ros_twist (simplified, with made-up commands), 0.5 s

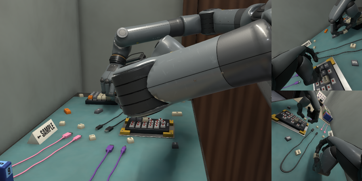R 595 -275 43, 1 1 -100, 14 99 1, 4, tips 17 31 107, 25 59 109, 6 44 66, -13 42 59. L 479 -126 58, 1 0 -100, -96 -27 -1, 9, tips 18 -28 108, 26 -64 109, 6 -44 74, -13 -40 66. Camera 243 672 348, 26 -93 -26, -96 -27 0

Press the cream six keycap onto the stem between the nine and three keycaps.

right_twist: {linear: {x: -0.157, y: 0.108, z: 0.025}, angular: {x: -0.01, y: 0.01, z: 0.09}}
right_gripper: {position: 0.000}
right_thumb: {thumb_x: 0.000, thumb_y: 0.000, thumb_z: 0.000}
right_index: {index_x: 0.000, index_y: 0.000, index_z: 0.000}
right_middle: {middle_x: 0.000, middle_y: 0.000, middle_z: 0.000}
right_ring: {ring_x: 0.000, ring_y: 0.000, ring_z: 0.000}
left_twist: {linear: {x: 0.202, y: 0.057, z: 0.001}, angular: {x: 0.01, y: 0.01, z: -0.55}}
left_gripper: {position: 0.009}
left_thumb: {thumb_x: 0.000, thumb_y: 0.000, thumb_z: 0.000}
left_index: {index_x: 0.000, index_y: 0.000, index_z: 0.000}
left_middle: {middle_x: 0.000, middle_y: 0.000, middle_z: 0.000}
left_ring: {ring_x: 0.000, ring_y: 0.000, ring_z: 0.000}
